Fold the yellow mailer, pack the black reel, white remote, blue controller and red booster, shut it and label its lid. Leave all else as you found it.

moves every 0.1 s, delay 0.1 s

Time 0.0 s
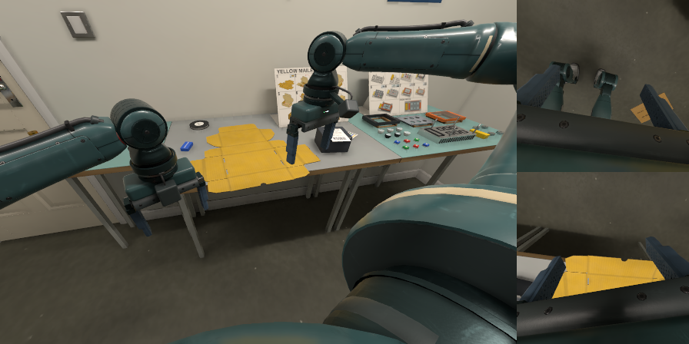C538 R527562349500600499418499443110e592507312 L452583314500600499582500558110e399537261 E465538

hold
R500497500 L500497500
R500490500e500491500 L500490500e500491500
R500483500e500482500 L500483500e500482500
R500480500e500478500 L500480500e500478500
R500484500e500483500 L500484500e500483500
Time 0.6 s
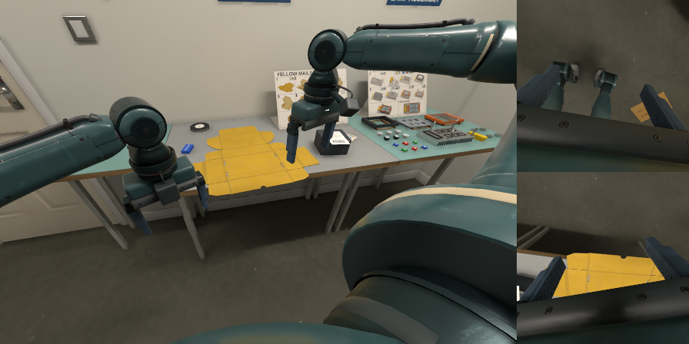C538 R527561349500600499418499443110e592508311 L452582314500600500582500558110e399538261 E465538

R500491500e500491501 L500491500e500491500
hold
hold
hold
hold
hold
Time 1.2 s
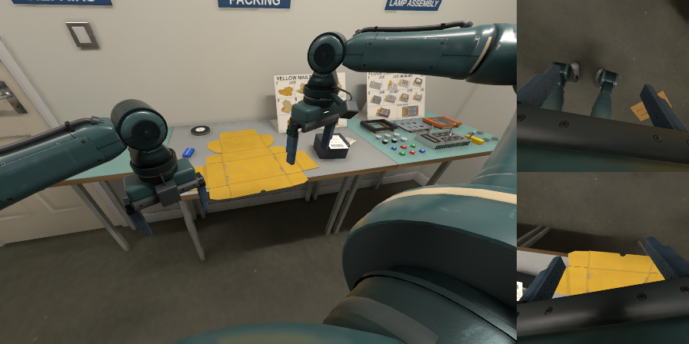C538 R527562349500600499418499443110e592507312 L452583314500600499582500558110e399537261 E465538

B502498497
B508494491
B515488482
B521482474
B526476467
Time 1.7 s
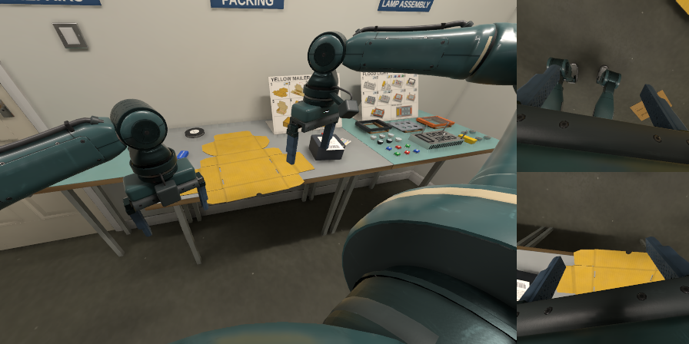C538 R527562349500600499418499443110e591507311 L452583314500600500582500558110e399537258 E465538

B532472460
B536468454
B540465449
B542462446
B544460444
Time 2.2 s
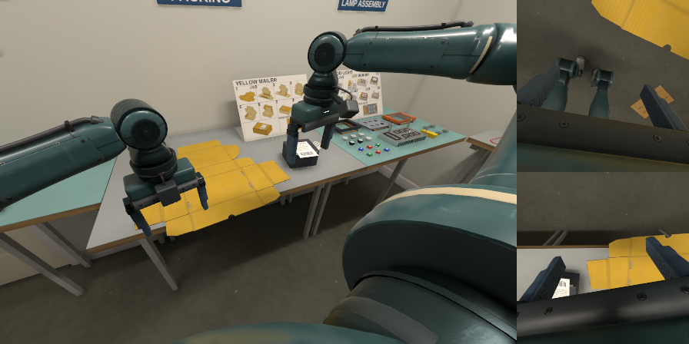C538 R527562349500600499418499443110e590507311 L452583314500600499582500558110e398537256 E465538

B544459443
B544459443
B543461445
B542463448
B539466451
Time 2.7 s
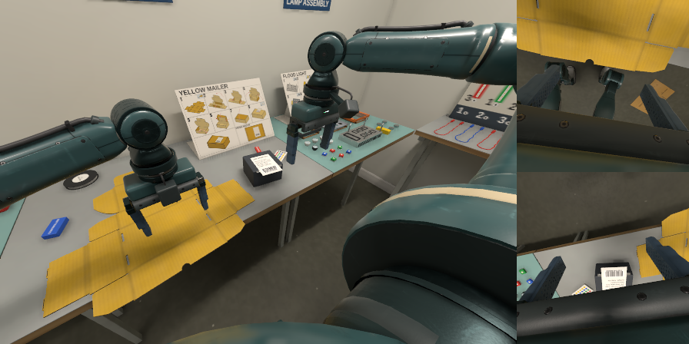C538 R527562349500600499418499443110e590507310 L452583314500600499582500558110e398537256 E465538

B534469456
B529473462
B524478469
B519484476
B513490484
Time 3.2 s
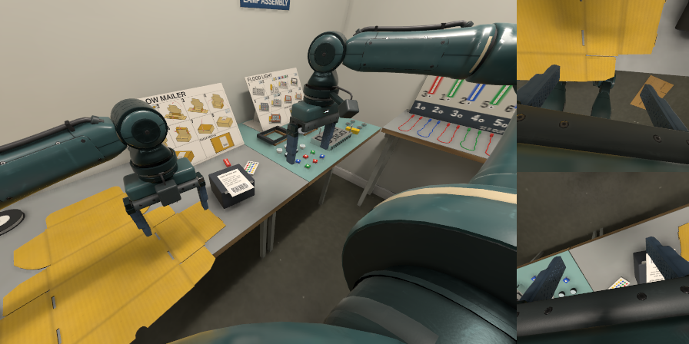C538 R527562349500600499418499443110e591507311 L452583314500600499582500558110e399537258 E465538

hold
hold
hold
hold
hold
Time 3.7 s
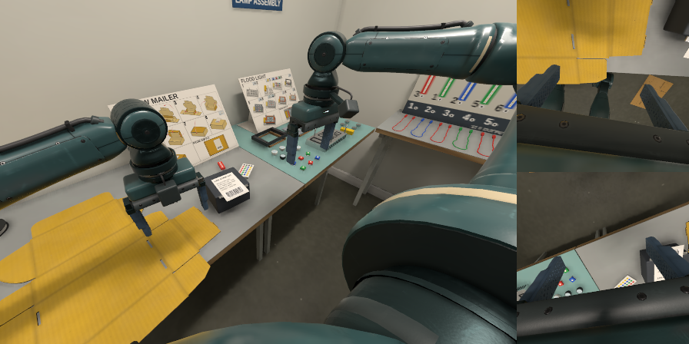C538 R527562349500600499418499443110e592507312 L452583314500600499582500558110e399537261 E465538

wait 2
E505501
E526505
E558512
E591519
E612524
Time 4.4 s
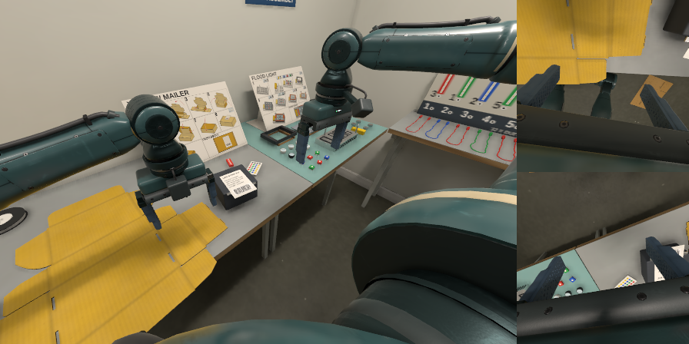C539 R537561346500600499414499450110e598507304 L459583317500600499586500551110e402537269 E470539

E615524
E597520
E564513
hold
hold
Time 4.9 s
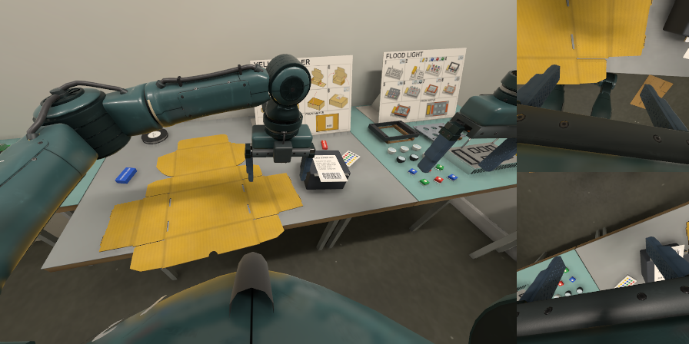C545 R591559311499600499400499500110e623504243 L509580325500600499600500501110e436534311 E500545

hold
hold
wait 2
L494504503500498500500
R500500500500500500496 L486508507500495500500
L475514513500492500500
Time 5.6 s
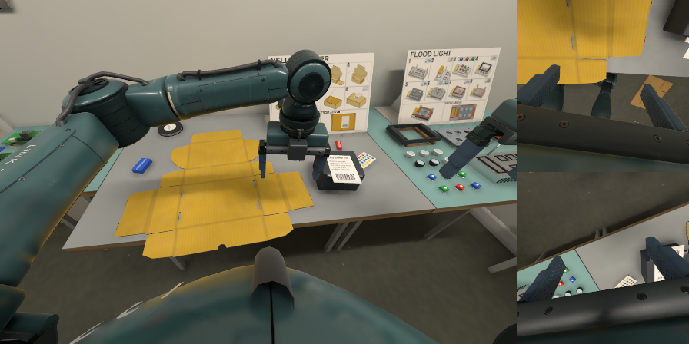C546 R594559307499600499400499504110e623504238 L513580324500600499600500496110e439534314 E503546

R500500500500500500481 L467518517500490500495
L462521519500489500500
R500500500500500500478 L462522520500488500494
L462522519500487500500
R500500500500500500478 L462522520500487500496e469508492
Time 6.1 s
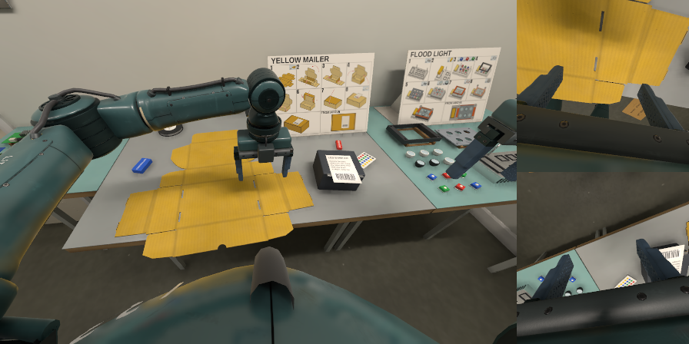C546 R594559307499600499400499504082e623504237 L496590333500600499599500514102e424540313 E503546

L461521519500488500500
R500500500500500500478 L462521520500488500496
L464520518501489500500
R500500500500500500479 L468518516501490500497
L478512511500493500500
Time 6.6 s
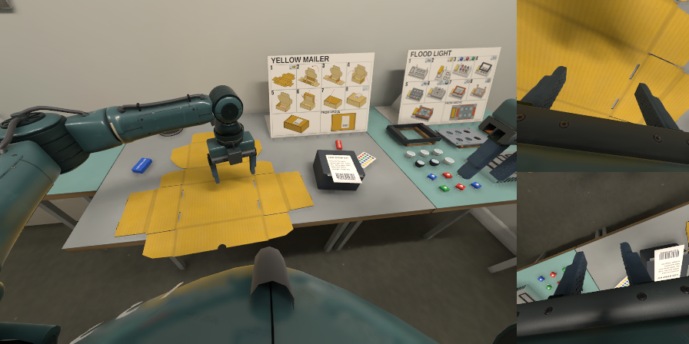C546 R594559307499600499400499504045e623504237 L477601343500600500593500536094e409545308 E503546

R500500500 L488507507500496500500
L495503503
hold
hold
R500500500500500500485
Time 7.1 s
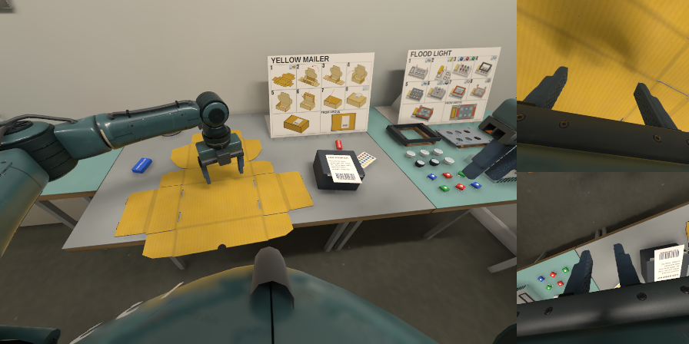C546 R594559307499600499400499504031e623504237 L470604346500600500591500542091e406546306 E503546

hold
hold
hold
R500500500500500500485
hold
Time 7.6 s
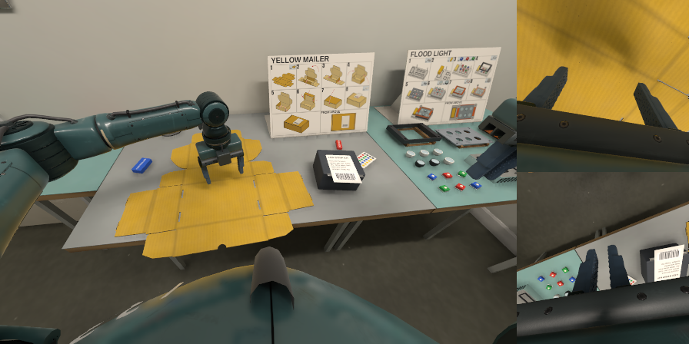C546 R594559307499600499400499504016e623504237 L470604346500600500591500542091e406546306 E503546

hold
hold
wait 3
R501501501500499499500
R501502501501497499500
R502503502502495499500
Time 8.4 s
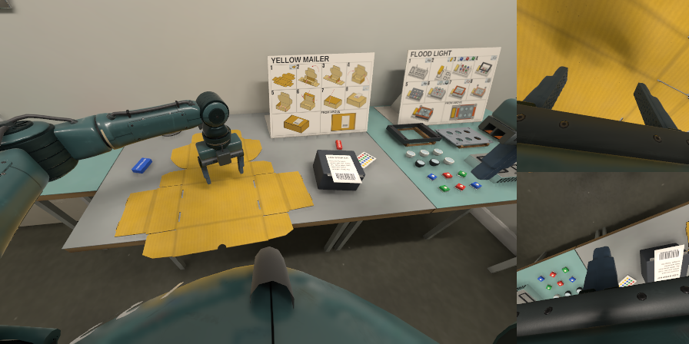C546 R594559307499600499400499504000e623504238 L470604346500600500591500542091e406546306 E503546

R503505503503492499500
R504507504503490498500
R505508505504488497500e502503498
R505509506505486496500e501502498
R505510507505483495500
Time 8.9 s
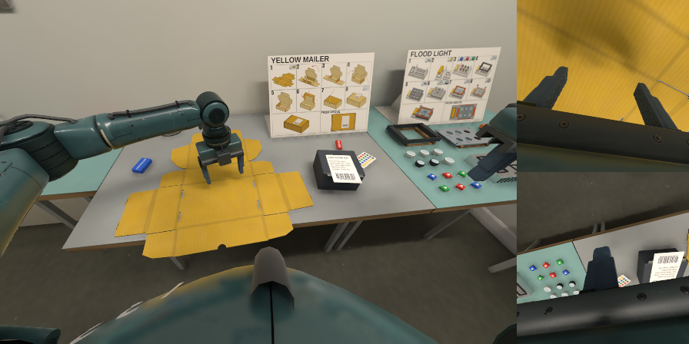C546 R596562308502600505401503489000e624507237 L470604346500600500591500542091e406546306 E503546

R505511508505481494500
R506512509506478494500
R505512510507476493500e504511496
R503512511508474492500e503510496
R501512512507471490500
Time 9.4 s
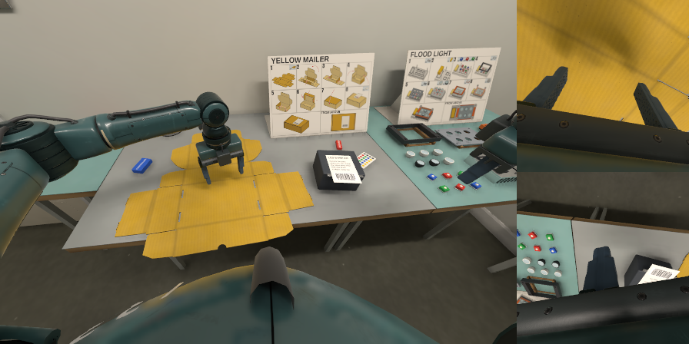C546 R599568313508598517412515456000e626511236 L470605346500600500591500542091e406546306 E503546

R500511513508469489500
R498511514509467487500
R495510516510465486500
R491508519511463484500
R487504523514461482500
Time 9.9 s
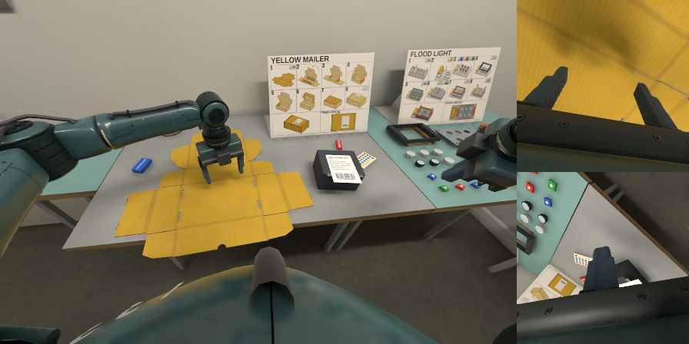C546 R599573319513593536448537423000e629519234 L470604346500600500591500542091e406546306 E503546

R482500527519461481500
R478494532523465483500
R474487534526469486500e504531499
R471480534529473489500e502532500 Le500500499
R466474530531475491500e501533502
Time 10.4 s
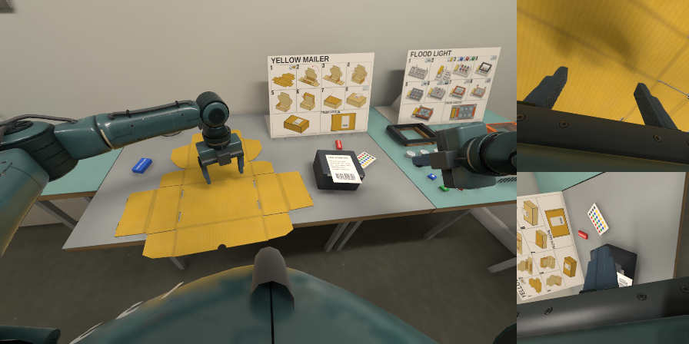C546 R590573335503569572522570432000e631531233 L470604346500600500591500542091e406546306 E503546

R461472524531475492500e499533503
R455471517531475491500e498535505
R449469509532474490500e496534508
R443470498532473488500e494533509
R439473489533473487500e493532511
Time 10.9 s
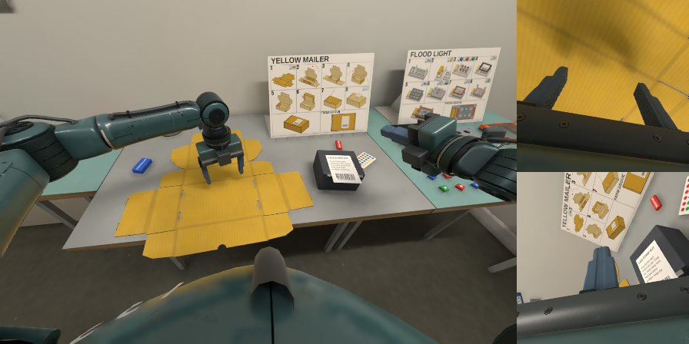C546 R571560346475528593551585488000e630548235 L470605346500600500591500542091e406547306 E503546

R435477479533473486500
R433482470533472485500
R434487462533472484500
R435494455533472483500e487527516
R437501450533472482500e485526518
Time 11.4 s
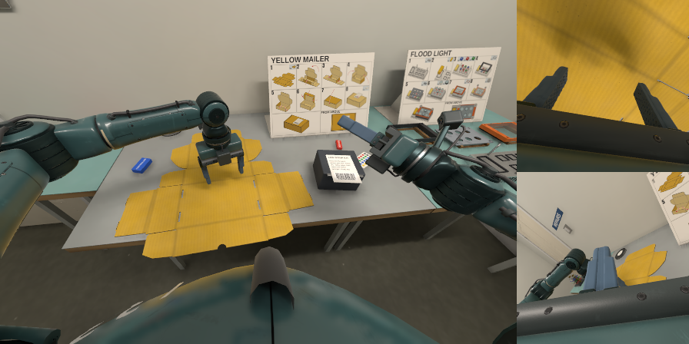C546 R535547334430486570556550566000e625564242 L470604346500600500591500542091e406546306 E503546

R441510447533473482500
R447517446533474481500e483523520
R453523446533475481500e482520521
R459530449532476480500e481518521
R464535453531477480500e480517521
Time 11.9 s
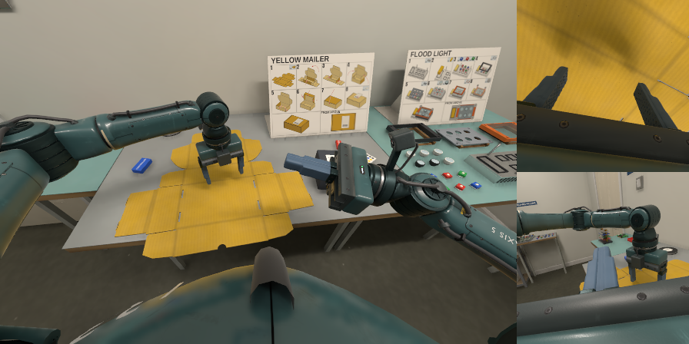C546 R505553307403487520522486597000e616577252 L470604346500600500591500542091e406547306 E503546

R471538458531478480500e480515522
R477540464530480481500e480513521
R482541471529481481500e480511521
R486541478529483481500e480508521
R490539485528485481500e480507520
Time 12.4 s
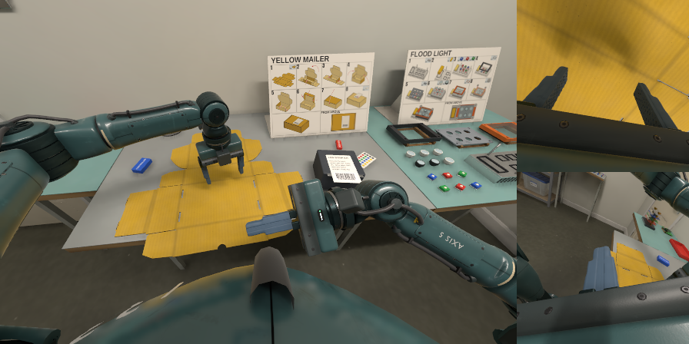C546 R490572286404522483473438573000e606585262 L470604346500600500591500542091e406547306 E503546

R494536491526487482500e480506518
R497533496525488483500e481505517
R498530500524489484500e482504517
R499525504522491485500e482502516
R501520507520493486500e483501514
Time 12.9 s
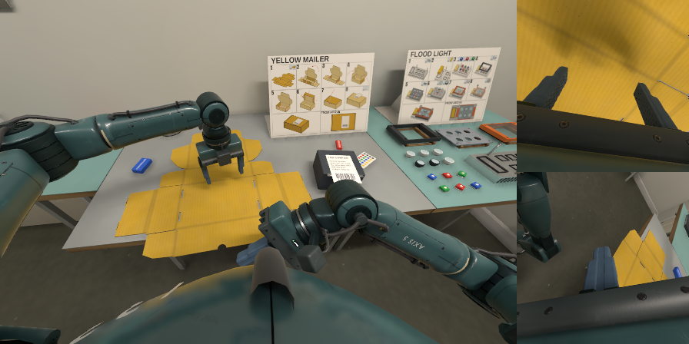C546 R486591281421559481439427529000e596588271 L470604346500600500591500542091e406547306 E503546

R502517509519494487500e484501513
R502514509517495488500e485501512
R501510510515495489500e486500511
R502508509513496491500e488500508
R502506509512497492500e490500507
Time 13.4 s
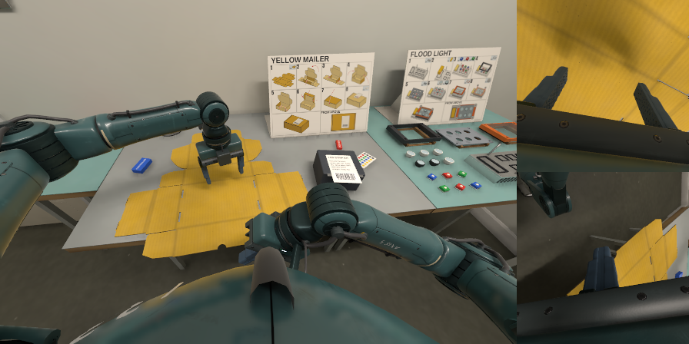C546 R487600285438579496421438499000e588589278 L470604346500600500591500542091e406547306 E503546

R502504508510498493500e491500507
R501502507508499495500e493499506
R501502505505500496500e495500504
R500501503504500498500
R500500502502499499500
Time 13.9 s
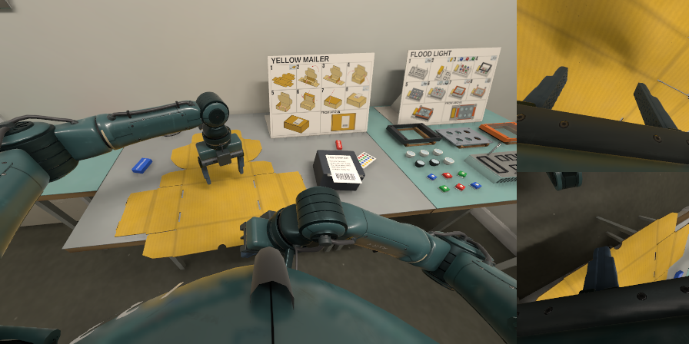C546 R488602289448585507415449486000e584589281 L470605346500600500591500542091e406547306 E503546

hold
hold
hold
R498505501504502499500 L500505500
R497510503509504497500 L500511500
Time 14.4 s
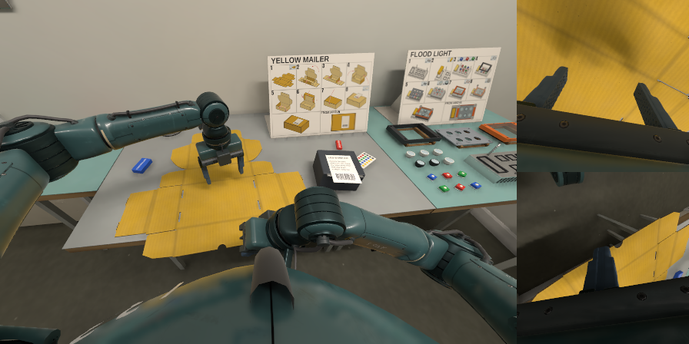C546 R488602289448585508415450485000e584588281 L470605346500600500591500542091e406547306 E503546

R495518505515506495500 L500518499
R494522507519508494500 L500521500
R494520506518507495500 L500517500e503504501
R495514505514505496500e489505500 L500510500
R496511504511504497500e492492512 L500506500500499500500
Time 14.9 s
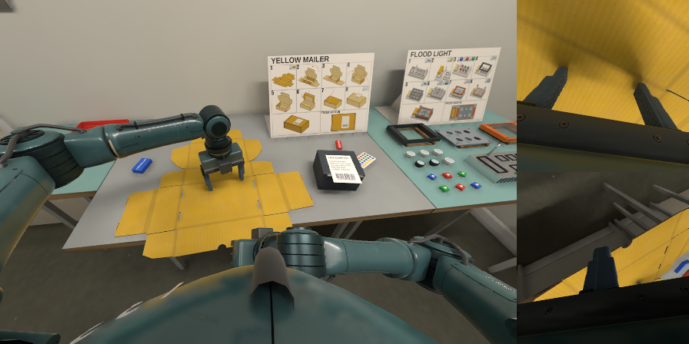C546 R485611292458584535409461482000e578592280 L470613346500600500591500542091e406550306 E503546

R493509502510504498500e489468536 L500506500
R493511502510503498500e480441557 L500506500
R495515508511504497500e463423561 L500508500
R497517513510505496500e453428547 L500509500
R498507513507503497500e465452525 L500510500
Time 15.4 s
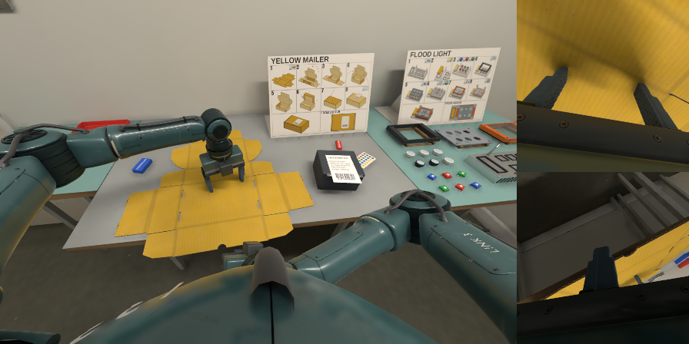C546 R482617294465577554406470482000e568572299 L470614346500600500590500543091e406550306 E503546

R499494510503501498500e485476510
R499480507
R499472506
R498468512
R497470518
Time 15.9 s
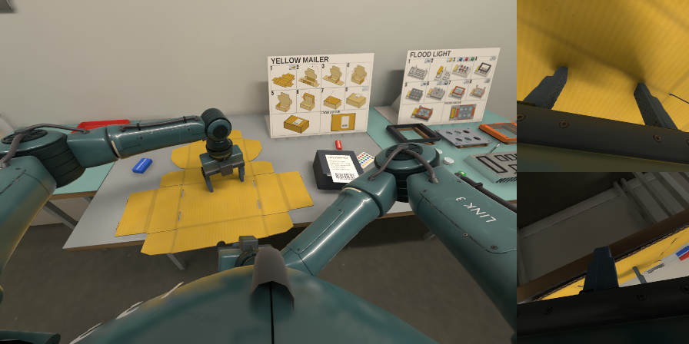C546 R482613299469574560405474483000e560556307 L470614346500600500590500543091e407550306 E503546

R496474525
R495480530
R494487534
R494494536501501500500
R494502536
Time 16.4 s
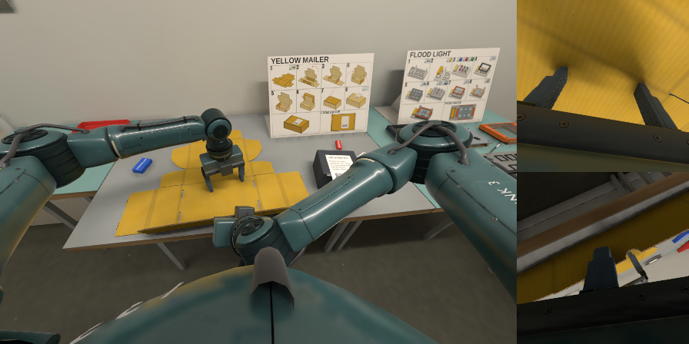C546 R480601310469574559405474483000e564546308 L470614346500600500590500543091e407550306 E503546

R494508534
R496512528500500500500
R498510519
R500502507
R502492497499502500500 L500509500
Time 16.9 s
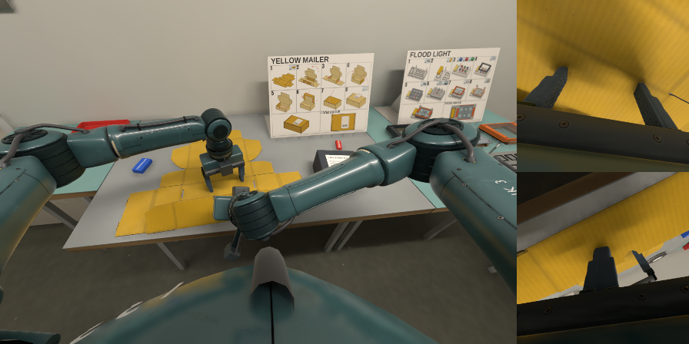C546 R477604323469574560405474483000e565546308 L470614346500600500590500543091e407550306 E503546

R503485488496506502500 L498507501500499500500
R504481482493510504500 L495503501500497500500
R504482482491517506500 L486493503500493500500
R502486485489523508500 L478482506500488499500
R501492488487529510500 L473473509499482498500
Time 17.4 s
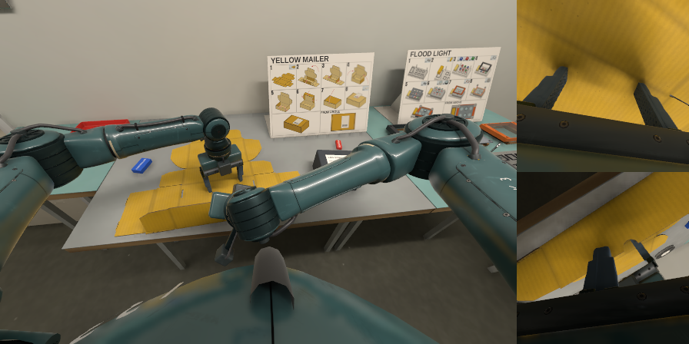C546 R478597317474577558405468499000e563544308 L467613346499600499589501547091e405550305 E503546

R501495492486532511512 L471474509498477496497
R501497494486533511500 L468479513497471494500
R501497494487533511520e487509499 L467484515496467493497
R501497493487533511500e489496501 L467486516495465492500
R500497493487533511513e492490502 L468486516495464491496
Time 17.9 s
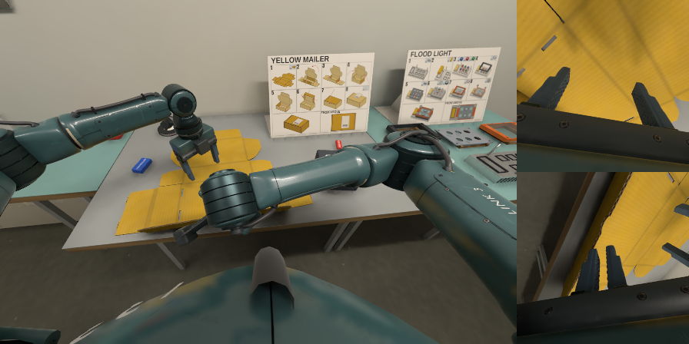C546 R479594312488587548428459556016e557551308 L452602352508600497559497580085e395546300 E503546

R500497494487532510500e495489502 L468486516495464491500
R501498494488530510508e498492501 L468487515495464491496
R501498495491524508500 L468487515495465492500
R500498497494517505504 L468487516495465492497
R500499498497508503500 L471488515495468492500e490494491
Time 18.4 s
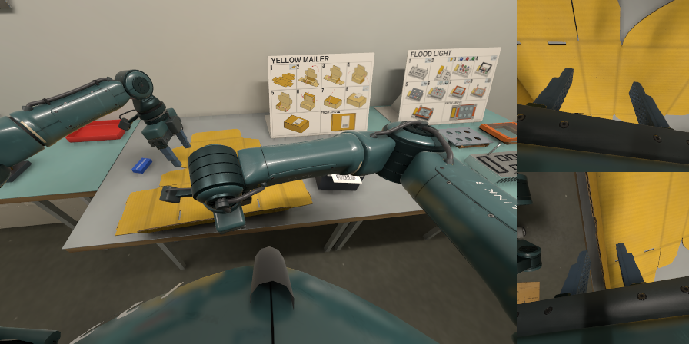C546 R479592308495594533476467591036e555548308 L435594360525597499498501600077e387545293 E503546

L475490512496473493496
R500501500500500500500 L484493508498483496500
L492497504499491498500
hold
hold
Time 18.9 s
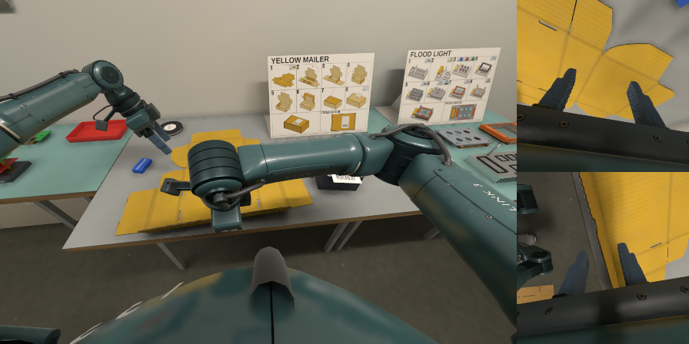C546 R479592308495595531483469594040e554549308 L425590365534594506460509591070e383543290 E503546

hold
hold
R500504502502500501500 L499500501499496496500
R500510503503500501500 L497499503498491490500
R499518506504500501500 L494499505497485482500
R498523508505500501491 L493498507496481477500
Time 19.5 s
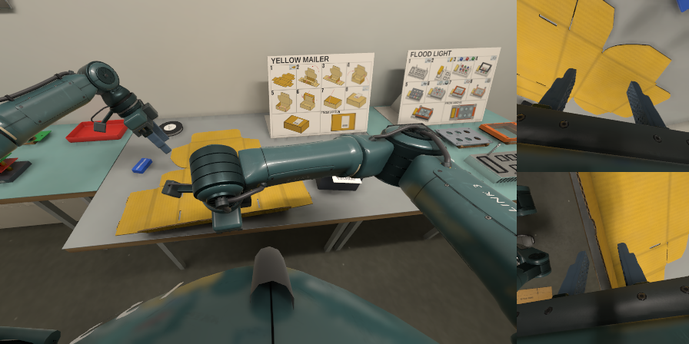C546 R479594309494594533483467593040e555549308 L424590366539592507454513588070e382544289 E503546

R498526509504500501500 L491498507495478473500
R499525509502500500484 L492497508495477472500
R499522509501500500500 L491497508494477472500
R498517507501500500492 L491496508494477472500
R499511504 L491496508495477471500
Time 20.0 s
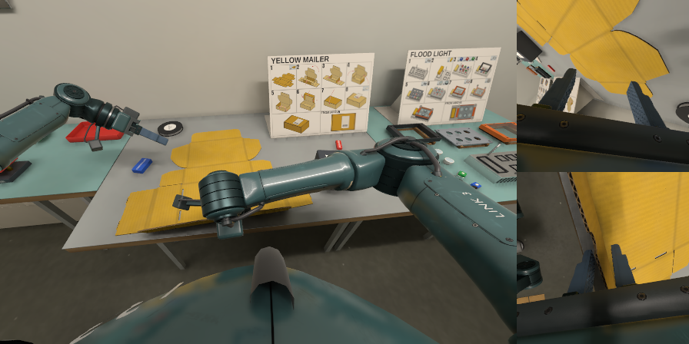C546 R478606313494592538484462591024e555554307 L420589370571567522438545564070e378551282 E503546

R499504501500500500484 L492496508495477472500
R500501500 L493497507495479474500
R501500500500500501500 L493497506496482478500
R501498500500500502500 L495499504497487485500
R501495500499500503500 L498499503499493492500
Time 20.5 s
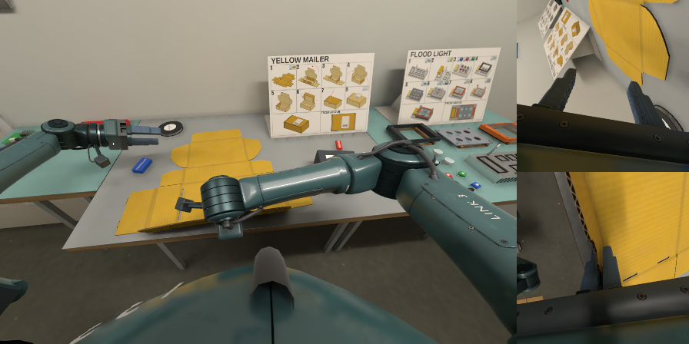C546 R478609314493592538484461591003e555556307 L415587373581533548447578535070e373559272 E503546

R502489500499500506500
R502484500499500508500
R504481501498500510500 L500500500500500500500
R504480501498501510500
R505481501498501510500
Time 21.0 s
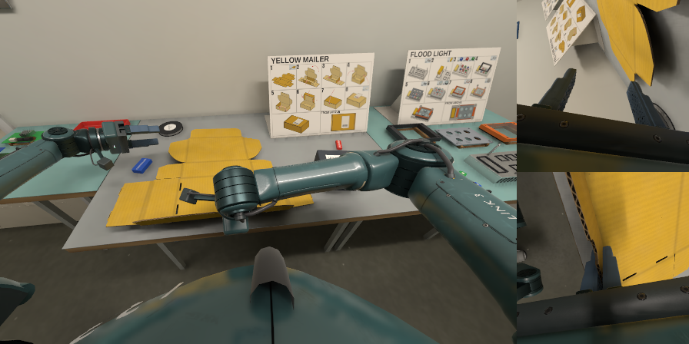C546 R479603314483592537487461591003e562555307 L415587374580528553451582531070e373560271 E503546

R505482501498500509500
R504486501499500508500
R503491501499500505500
R501496500500500503500
hold
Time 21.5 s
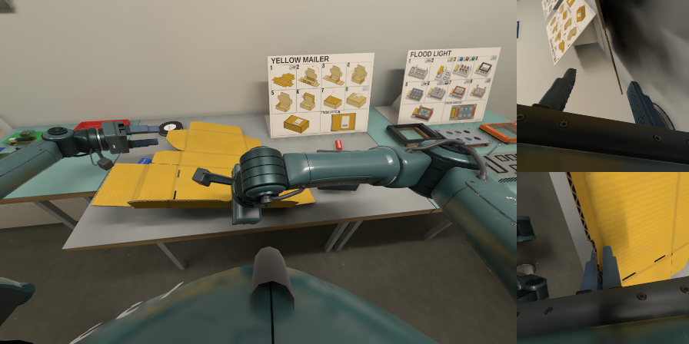C546 R481595315471589534493462592003e571554305 L415587374580528553451582531070e373560270 E503546

R500500500500500501500
hold
L501501500499500500500
L505504500496501498500
L510508501492503496496e506500512
L519512503488507494500
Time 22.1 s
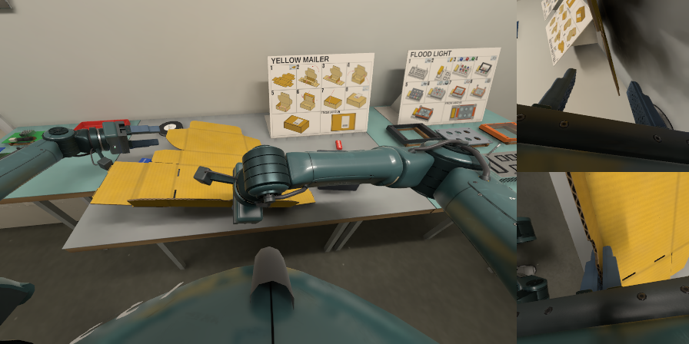C546 R482594315470589534494462592003e572554305 L415588374580528552452583529070e373560271 E503546

L525514504485509493485
L532514505485510492500
L533511506487509493486
L533509506489507494500
L531507505490505495484
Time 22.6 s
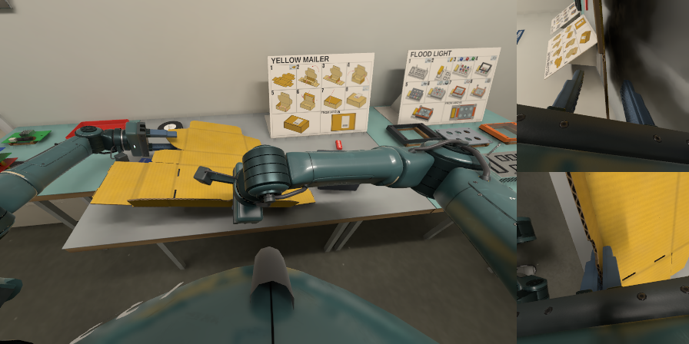C546 R482594315470589534494462592003e572554305 L427593376589528535465592516051e384563285 E503546

L524503504493503496500
L517496503495502498481
L509491502
L505490500499500500478
R499500500 L502493499501500500500
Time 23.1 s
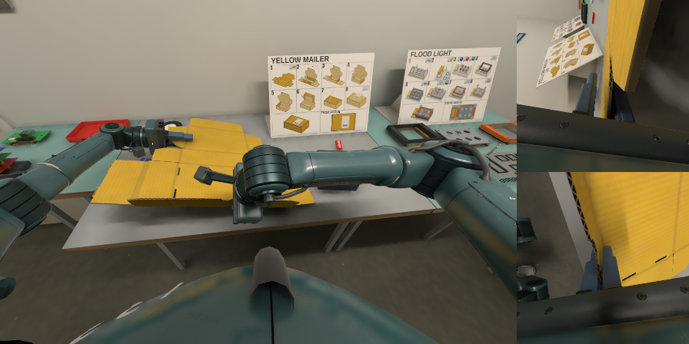C546 R482594315470589534494462592003e572554305 L440594378593525525473596505016e391564291 E503546

R498501500500500499500 L500495499503500499500
R496505500500500497500 L498498498509501498500
R494510499501500496500 L497499497515502497500
R492514498502500494500 L495500494521503496500
R491516499502500492500 L494499492525504495500e505521492
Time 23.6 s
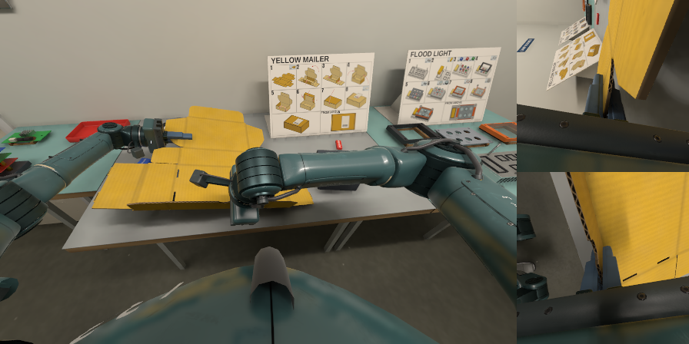C546 R480596315474590534492462592003e569554306 L440592378594521526474595516003e390565289 E503546

R490516499501500492500 L492500489527503495500e507526490
R491516499501500492500 L492502487527503495500e508525489
R492516500502501493500 L492503484527502495500e507524489
R493516501501501493500 L492505484525502496500e508522490
R494511504498501495500 L494505486519501497500e506516492
